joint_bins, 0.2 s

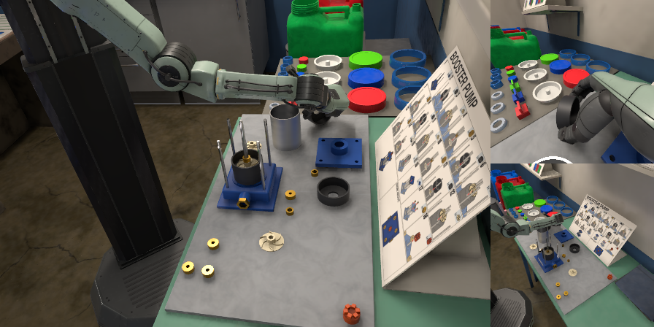R joints -53 34 48 50 -69 -33, 292 608 868, -58 5 -81, 8 100 0, 74, tips 19 10 149, 30 103 150, 8 103 150, -13 50 71. Torso joints 730. Base. Camera 1186 -53 1548, -73 31 -61, 48 87 -13

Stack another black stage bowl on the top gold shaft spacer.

120 116 163 99 129 142 131 128 128 128 129 129 128 128 128 128 128 129 127 128 128 128 128
